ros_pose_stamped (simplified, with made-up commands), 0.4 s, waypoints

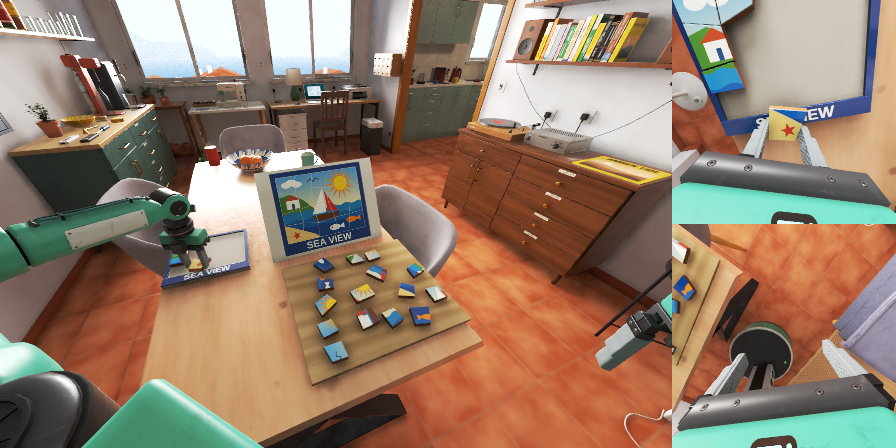R 425 -285 253, 0 0 -100, 0 -100 0, 110. L 435 640 62, -1 0 -100, 39 -92 0, 44. Base. Camera 133 38 582, 74 34 -58, 41 -91 0
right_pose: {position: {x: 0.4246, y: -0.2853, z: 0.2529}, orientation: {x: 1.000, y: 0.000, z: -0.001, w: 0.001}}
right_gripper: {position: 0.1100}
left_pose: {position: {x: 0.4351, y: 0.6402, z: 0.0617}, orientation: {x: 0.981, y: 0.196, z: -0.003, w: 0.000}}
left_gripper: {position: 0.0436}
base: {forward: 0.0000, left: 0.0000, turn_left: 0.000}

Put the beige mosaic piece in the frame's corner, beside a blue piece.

right_pose: {position: {x: 0.4245, y: -0.2850, z: 0.2531}, orientation: {x: 1.000, y: 0.000, z: -0.001, w: 0.000}}
left_pose: {position: {x: 0.4089, y: 0.7128, z: 0.0558}, orientation: {x: 0.951, y: 0.308, z: -0.002, w: 0.000}}
left_gripper: {position: 0.0313}
